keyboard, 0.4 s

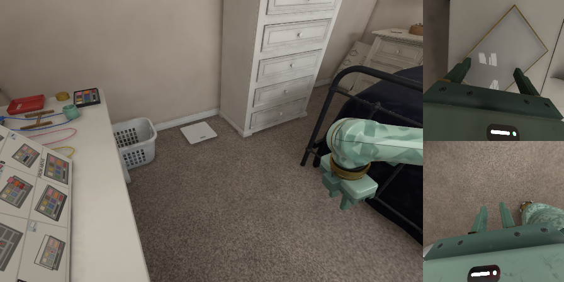R 325 433 306, 27 96 5, 24 -2 -97, 28. L -620 461 48, -15 94 32, 91 0 42, 95. Base. Camera 488, 0 62 78, 100 0 0

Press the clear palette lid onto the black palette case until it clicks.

L> d7 s17 e5
